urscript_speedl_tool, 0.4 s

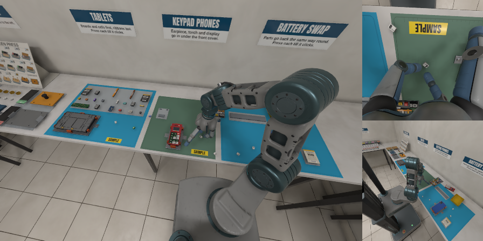R 124 652 391, 0 100 0, -62 0 78, 14, tips 0 -17 157, 124 0 138, 0 17 157, -124 0 138. Base. Camera 693, 0 81 59, 100 0 0

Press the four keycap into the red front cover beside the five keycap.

speedl(in_tool([0.021, 0.005, 0.033, 0.00, 0.00, 0.00]), a=5)
rq_move(232)
set_thumb([0.000, 0.000, 0.000])
set_index([0.000, 0.000, 0.000])
set_middle([0.000, 0.000, 0.000])
set_ring([0.000, 0.000, 0.000])
set_base([0.000, 0.000, 0.000])
